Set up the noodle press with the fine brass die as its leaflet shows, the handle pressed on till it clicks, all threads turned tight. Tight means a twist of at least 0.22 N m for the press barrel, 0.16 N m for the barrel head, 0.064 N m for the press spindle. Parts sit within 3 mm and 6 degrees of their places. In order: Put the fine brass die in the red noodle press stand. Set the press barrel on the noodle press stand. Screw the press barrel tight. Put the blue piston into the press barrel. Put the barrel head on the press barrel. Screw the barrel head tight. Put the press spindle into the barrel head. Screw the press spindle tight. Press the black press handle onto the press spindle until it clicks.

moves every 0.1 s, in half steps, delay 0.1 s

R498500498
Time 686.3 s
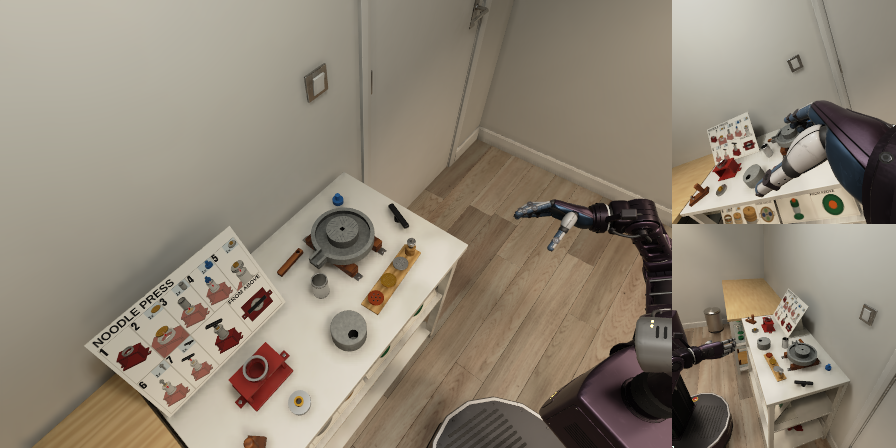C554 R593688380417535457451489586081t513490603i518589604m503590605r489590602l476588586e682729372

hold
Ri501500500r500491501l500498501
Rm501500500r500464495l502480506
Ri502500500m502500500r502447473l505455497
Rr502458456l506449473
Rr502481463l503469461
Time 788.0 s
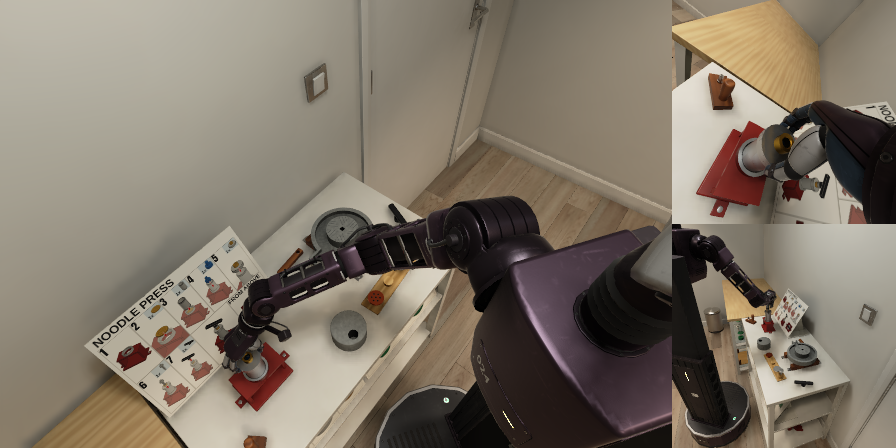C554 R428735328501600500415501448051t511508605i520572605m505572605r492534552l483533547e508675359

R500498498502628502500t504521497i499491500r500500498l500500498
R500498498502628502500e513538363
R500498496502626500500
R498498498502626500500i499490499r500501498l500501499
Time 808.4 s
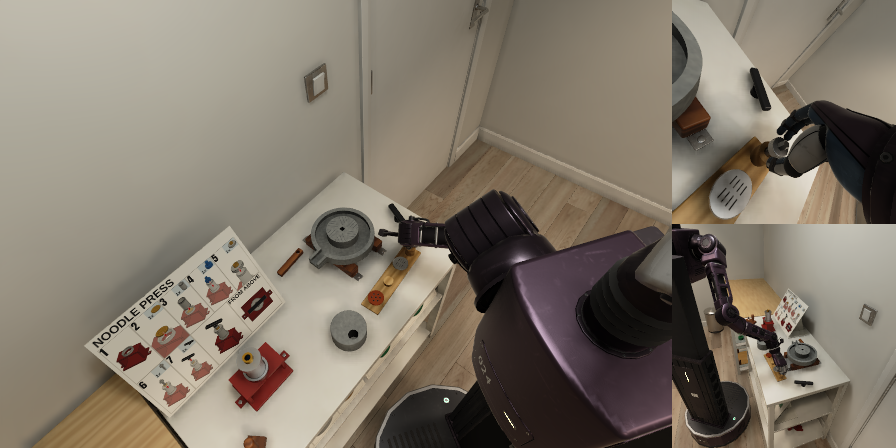C554 R536759423500600500540500592032t513517604i520562605m505562605r492534556l482533550e567673364

Rt500503500i500496500m500495500
Rt500504500i500496500m500495500
Rt500504500i500496500m500495500
Rt500501500i500496500m500495500
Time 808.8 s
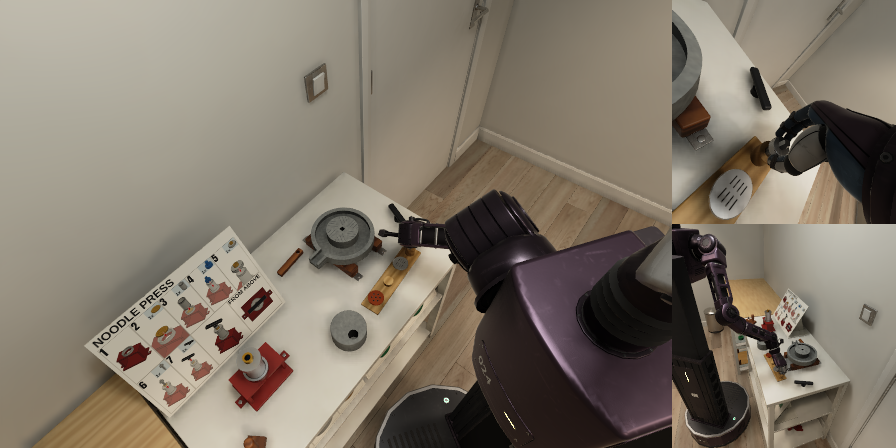C554 R536759423500600500540500592023t513521604i520557605m505556605r492534556l482533550e566673364

Rt500499500i500495500m500501500
Rt500505499i500499500m500498499
Rt501514497i499497499m500495498r500500498l500501498
Rt501517495i499496498m500493497l501500498
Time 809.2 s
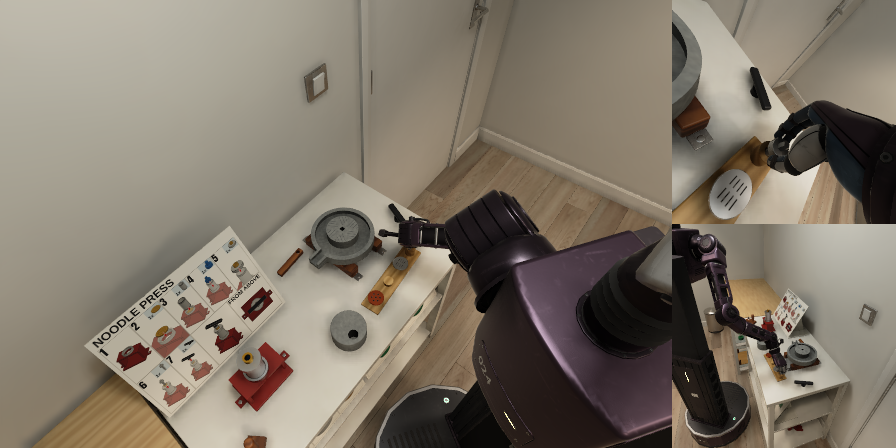C554 R536759423500600500540500592022t513520605i520554606m505555605r492534556l482533550e566673364

Rt501514496i499494498r500500497l501500498
Rt501514496i499493498m499492497l501500498
R500498496m499491497r500500498
Rr500500498l500500498
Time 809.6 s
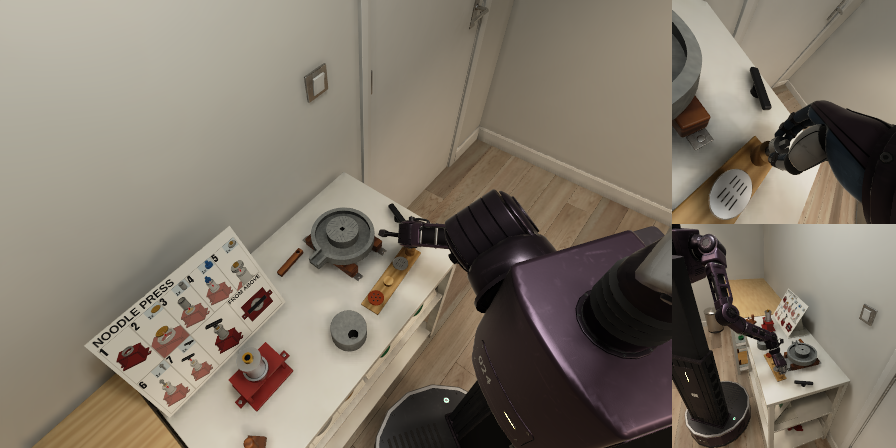C554 R536759423500600500540500592019t513523604i520555605m505555605r492534553l483533548e566673364

Rt501515496i499492498r500500498l500500498
Rr500500498
Rt501516496r500500498l500500498
R498484498r500500498l500501498e509488511
